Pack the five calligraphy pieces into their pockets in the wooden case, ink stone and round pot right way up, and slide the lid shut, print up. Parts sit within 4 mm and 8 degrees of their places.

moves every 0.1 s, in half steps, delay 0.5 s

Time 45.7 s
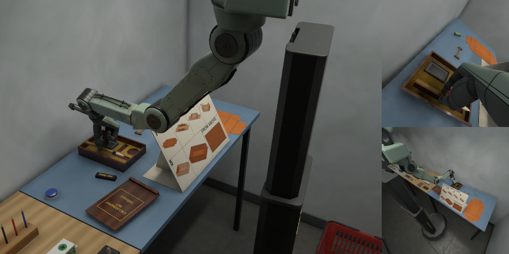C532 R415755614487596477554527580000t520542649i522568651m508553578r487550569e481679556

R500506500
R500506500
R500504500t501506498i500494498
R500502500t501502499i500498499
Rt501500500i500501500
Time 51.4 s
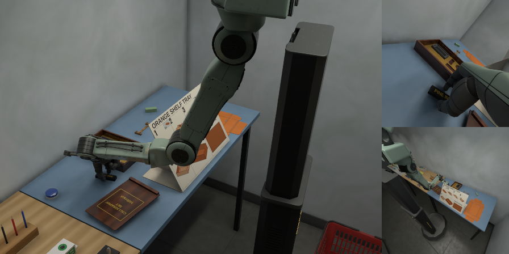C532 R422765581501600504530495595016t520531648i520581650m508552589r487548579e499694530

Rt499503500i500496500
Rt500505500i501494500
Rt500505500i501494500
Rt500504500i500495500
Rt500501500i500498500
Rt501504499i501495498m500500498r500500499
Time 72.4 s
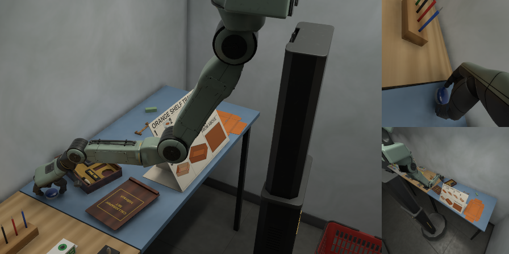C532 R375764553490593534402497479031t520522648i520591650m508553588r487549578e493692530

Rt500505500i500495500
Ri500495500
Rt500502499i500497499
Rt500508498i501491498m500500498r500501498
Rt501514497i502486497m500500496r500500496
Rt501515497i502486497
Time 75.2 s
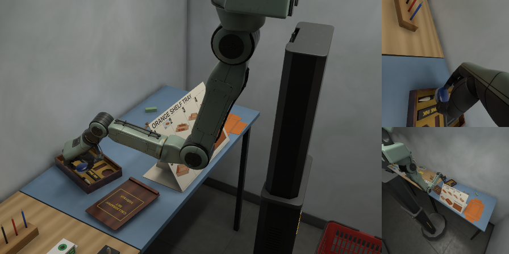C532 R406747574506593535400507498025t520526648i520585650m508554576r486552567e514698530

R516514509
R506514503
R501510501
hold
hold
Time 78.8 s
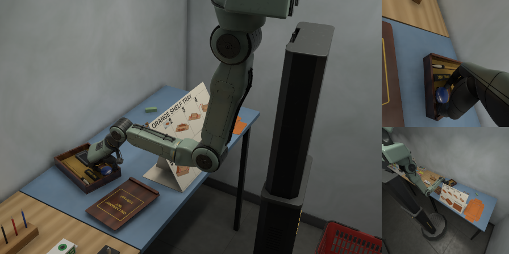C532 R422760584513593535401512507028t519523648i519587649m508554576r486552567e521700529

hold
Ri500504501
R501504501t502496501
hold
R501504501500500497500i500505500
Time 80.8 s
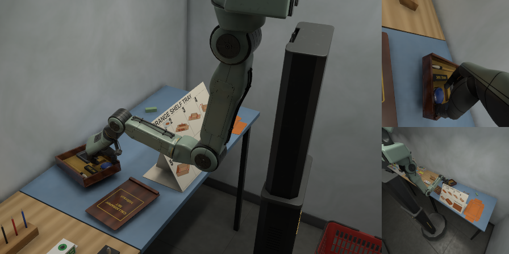C532 R421750584514593535401512507032t521520649i519589650m508554576r486552567e521700530

Rt497502500
hold
Rt498503500
hold
hold
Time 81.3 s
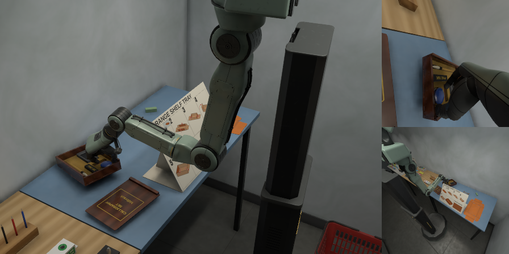C532 R421749584514593535401512507033t520520648i519589650m508554576r486552567e520700530

hold
hold
hold
R503508497
R505520494
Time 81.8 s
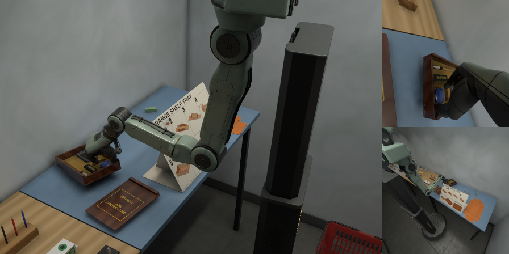C532 R421749584514593535401512507030t520522648i519589650m508554576r486552567e520700530

R505526494
R505524494
R503522494
R503522494
R503516497
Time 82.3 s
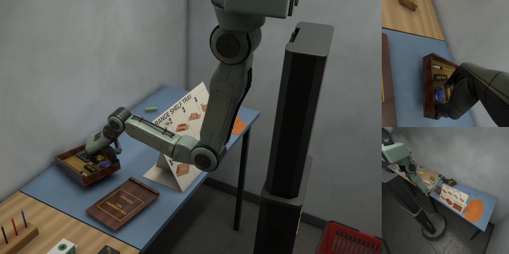C532 R422751584514593534401512507030t519522648i519589650m508554576r486552567e521700529

R501512499
R500508497t498500500
R497504497
R496502496
R494502495t501500500i500501500m500499502r500499502
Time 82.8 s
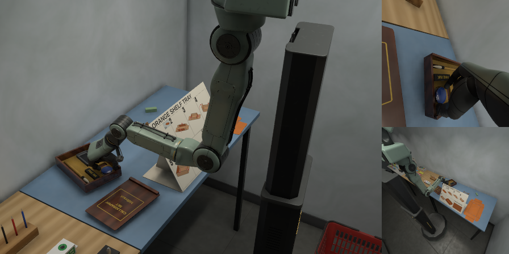C532 R423758583514593535401512507030t519522648i519589650m508554576r486552567e523700529

R496502496m500499507r500498506
hold
R500500500i500501500m500500507r500499506
Rm500499506r500499506
Rr500499504
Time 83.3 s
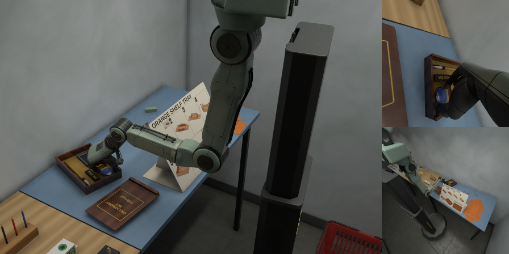C532 R422760582514593535401513507030t518522648i519589650m508554576r486552567e522700529

hold
R500498500
R500484500
R497466500m500500501r500499501
R489450503500504500500m500500502r500499502
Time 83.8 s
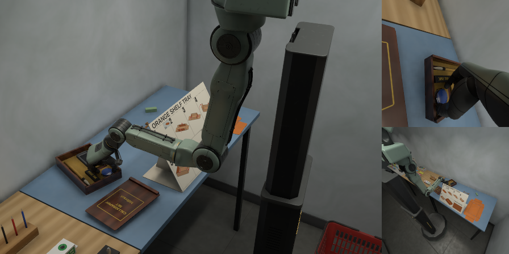C532 R422760582514593535401513507030t519522648i519590650m508552586r487549577e522700529

R476440508500512500500t500501500i500499500
R450436517501524501500t501503500i501497500r500500501
R426440525501536501500t500501500i500499500r500500501
R409460529500544500500t500501500i500499500
R407482529500548500500t500506499i500495499m500500499r500500498
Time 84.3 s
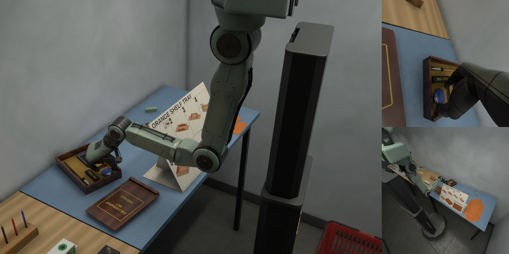C532 R421755582514593535401513507029t519522648i519590650m508552588r487549578e521700529

R419494524501542501500t500502500i500498500m499500501r500501500
R437498519501534501500t500504500i500496500m499500500r500500499
R454500515501526501500t500498501i500501501m500501501r500500501
R465500512501520501500
R475502507501514501500r500500501
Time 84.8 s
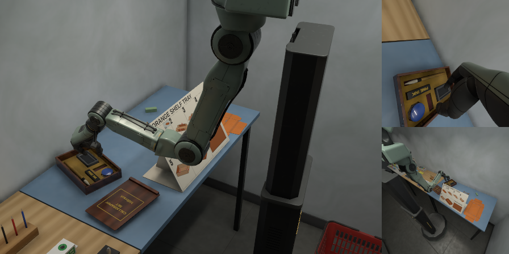C532 R404741587524593529408512537027t519524648i520588650m508552589r487548580e497693536

R483502504501510501500
R492500503
R499500501
R500500500
hold
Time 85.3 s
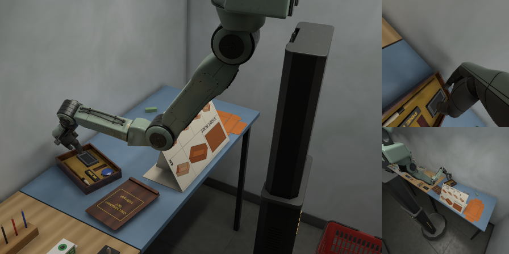C532 R390741592531593522421511561024t519526649i520587650m508553589r487548579e480683539

hold
B500500498
B500500493
B500500486
B500500478
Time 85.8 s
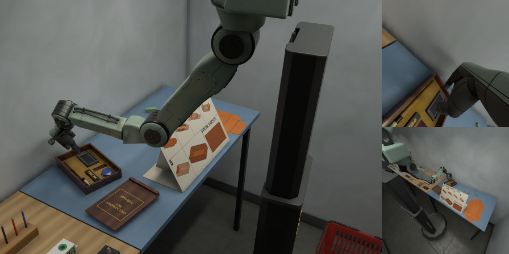C532 R388741592531593522423511563025t519526649i520587650m508553589r487548580e479683540

R502500504 B500500471
B500500464
B500500458
R501500501500502500500 B500500452
B500500447
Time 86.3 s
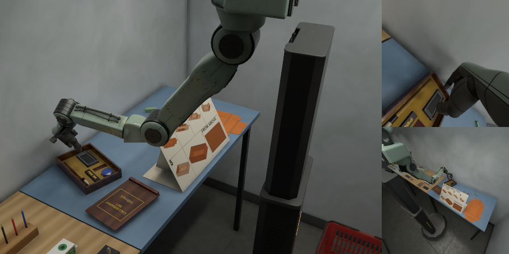C532 R391741598532593521426511566025t519526649i520587650m508553589r487548580e480683542

B500500443
B500500439
B500500436
B500500435
B500500433
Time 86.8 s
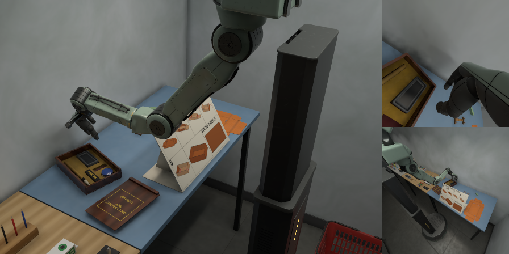C532 R405741622535593515437511577025t519526649i520587650m508553589r487548580e483682552

B500500433
B500500433
B500500435
B500500437
B500500440
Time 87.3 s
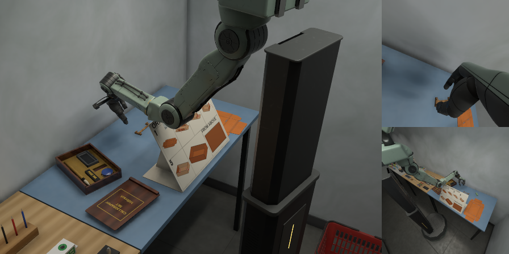C532 R438741657537593506459511591025t519526649i520587650m508553589r487548580e496682570

B500500444
B500500449
B500500454
B500500459
B500500466
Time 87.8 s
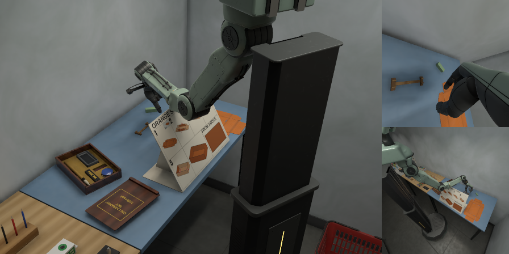C532 R473741679538593497481511597025t519526649i520587650m508553589r487548580e508682580

B500500473
R499498499 B500500480
B500500487
R496500499
B507500505
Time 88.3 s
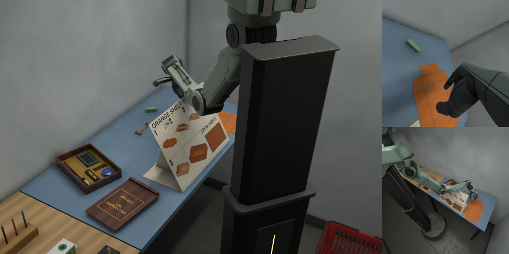C532 R505741691536593490500511599025t519526649i520587650m508553589r487548580e523682588

B519500517
B533501530
R493508507 B543502540
R493506507499498499500 B549502543
B548502541
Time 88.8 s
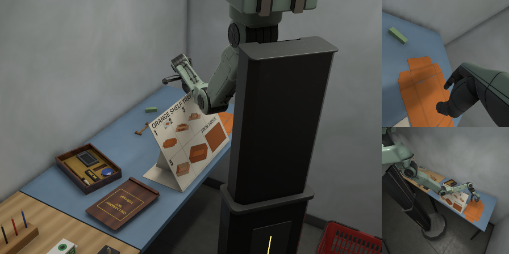C532 R511741693536593489503511599025t519526649i520587650m508553589r487548580e526682590

R500498497 B542501536
B531501528
B518500517
R505496497
hold
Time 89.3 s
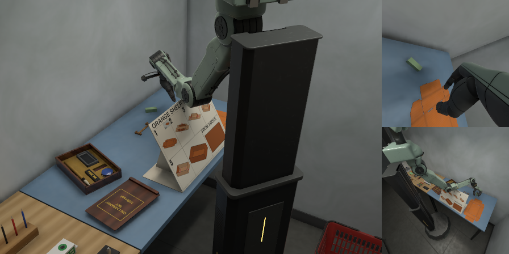C532 R478741708537593494488511599025t519526649i520587650m508553589r487548580e507683607

hold
hold
hold
hold
hold
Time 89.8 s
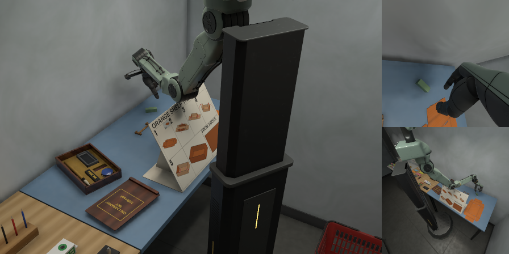C532 R465741711538592496483511598025t519526649i520587650m508553589r487548580e499682613

hold
R493508502506500500500
R481522507511498499500
R468538509517496496500
R462546509521496495500
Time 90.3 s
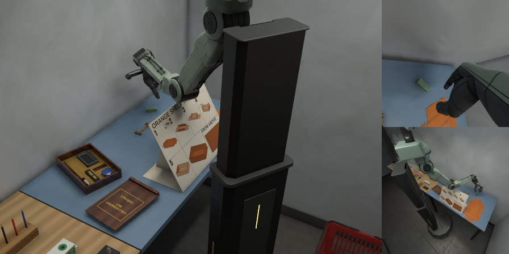C532 R465741711538593496483511598025t519526649i520587650m508553589r487548580e500683612

R469546507518498498500
R480540504514498499500t500501500i500499500
R492536503
R497530500
R499520501501500501500
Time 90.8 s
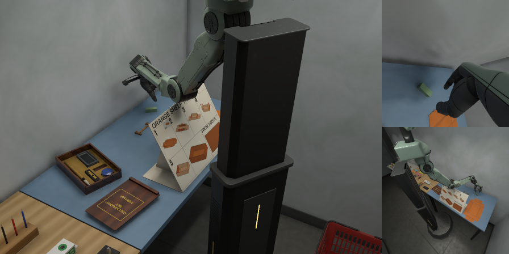C532 R459748714540591507481500598025t519526649i520587650m508553589r487548580e496682611

R499514501
R500508500
hold
hold
R501510499t500502500i500498500
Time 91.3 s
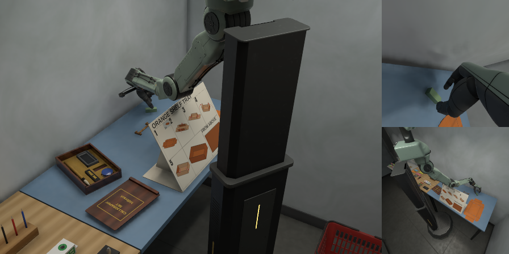C532 R457757715540591514481494598024t519526649i520586650m508553589r487548580e493680613

R501518499t500505499i500495499m500500499r500500499
R501520499t500502500i500498500m499500500r501500500
R501520499r500500501
R500516500t500503500i500497500r500500499
R500510500t500501500i500498500m500500501r499500500
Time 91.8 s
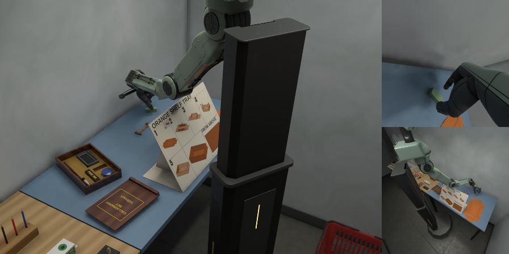C532 R457759715540591514481494598023t519527649i520586650m508553589r487548580e493679613

R500504500t500502500i500498500
R500502500t500506499i500493499m500500499r500500499
Rt500501500i500498500m501500500r501500500
Rt500505499i500495499m500500498r500500499
Rt500500501i500499500m500500501r500500501
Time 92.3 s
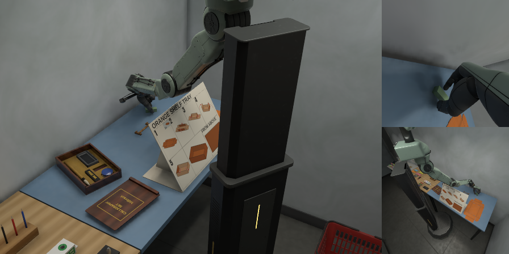C532 R457763715540591514481494598017t520531649i520582650m507553589r487548579e492678615

Rt500503500i501496500
Rt500503501i500497501
Rt500505500i500497500
Ri500495500
Rt500501500i500499500
Rt500505498i501494498m500500499r500500499
Rt501510497i502490497m500499496r500500496
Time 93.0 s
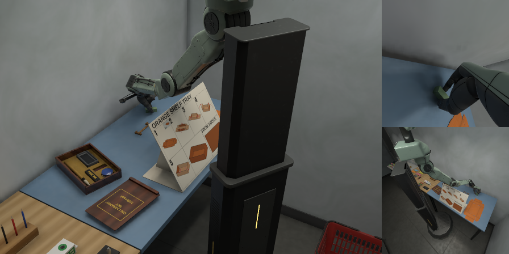C532 R457764715540591514481494598009t520535649i521576650m508552589r487548580e492677615

Rt501514496i502487496
R500500500m500500496r500500496
Rm500500496r500500497
Rm500500496r500500497
Rm500500496r500500497
Rm500500496r500501497
